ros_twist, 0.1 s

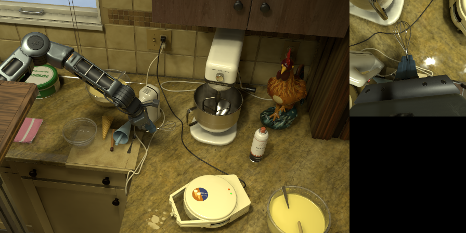R 619 -591 165, 14 -44 -89, -95 -32 1, 4. Camera -457 -778 1357, 70 6 -72, 11 -99 2

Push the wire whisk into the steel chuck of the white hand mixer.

twist: {linear: {x: 0.117, y: 0.036, z: 0.168}, angular: {x: 0.11, y: 0.07, z: 0.56}}
gripper: {position: 0.001}
